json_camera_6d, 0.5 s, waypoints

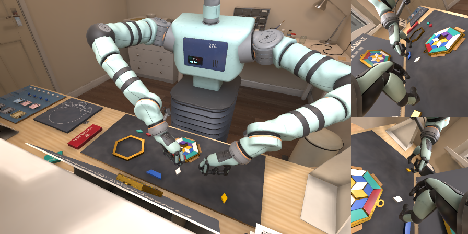R -7 150 618, 1 82 57, 68 41 -61, 14, tips 14 21 90, 14 58 92, 5 37 62. L 116 181 573, -5 81 59, 100 5 1, 14, tips 14 -21 91, 15 -58 92, 5 -37 62. Base. Camera 543, 1 -81 -59
{"right": {"position": [-0.007, 0.150, 0.618], "rotation": [0.735, -0.393, 0.553, 0.678, 0.415, -0.606], "gripper": 0.014, "thumb": [0.014, 0.021, 0.090], "index": [0.014, 0.058, 0.092], "middle": [0.005, 0.037, 0.062]}, "left": {"position": [0.116, 0.181, 0.573], "rotation": [0.019, -0.588, 0.809, 0.999, 0.050, 0.013], "gripper": 0.014, "thumb": [0.014, -0.021, 0.091], "index": [0.015, -0.058, 0.092], "middle": [0.005, -0.037, 0.062]}, "base": [0.000, 0.000, 0.000]}

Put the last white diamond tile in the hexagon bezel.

{"right": {"position": [0.010, 0.159, 0.613], "rotation": [0.736, -0.392, 0.552, 0.677, 0.412, -0.610], "gripper": 0.014, "thumb": [0.014, 0.021, 0.090], "index": [0.014, 0.058, 0.092], "middle": [0.005, 0.037, 0.062]}, "left": {"position": [0.150, 0.219, 0.536], "rotation": [-0.279, -0.565, 0.777, 0.959, -0.128, 0.252], "gripper": 0.015, "thumb": [0.014, -0.021, 0.091], "index": [0.015, -0.058, 0.092], "middle": [0.005, -0.037, 0.062]}, "base": [0.000, 0.000, 0.000]}
